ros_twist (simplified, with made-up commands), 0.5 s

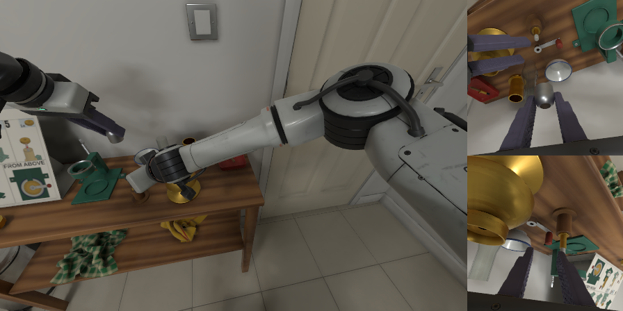R 534 247 109, 52 60 -60, -75 66 1, 40. L 555 288 249, 56 -10 -82, 18 98 0, 32. Camera 155 -5 487, 76 -5 -65, -6 -100 0

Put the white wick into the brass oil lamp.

right_twist: {linear: {x: -0.060, y: 0.017, z: -0.020}, angular: {x: 0.03, y: -0.04, z: 0.10}}
right_gripper: {position: 0.040}
left_twist: {linear: {x: 0.000, y: 0.000, z: 0.000}, angular: {x: 0.00, y: 0.00, z: 0.00}}
left_gripper: {position: 0.020}
